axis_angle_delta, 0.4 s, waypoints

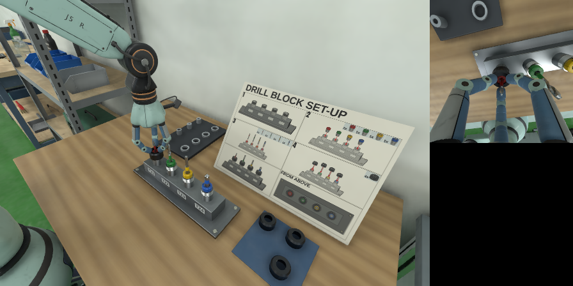R 357 -71 115, -1 0 -100, -66 -75 0, 20, tips 0 -17 146, 16 9 147, -17 9 147. Base. Camera 107 -513 481, 62 51 -59, 65 -76 1

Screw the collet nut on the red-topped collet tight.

position: 0.0 0.0 -0.3; rotation: 0.01 -0.01 1.00 27.7; gripper: 4.8; thumb: 0.0 -1.5 0.0; index: 1.2 0.7 0.0; middle: -1.1 0.7 0.0
base: 0.0 0.0 0.0
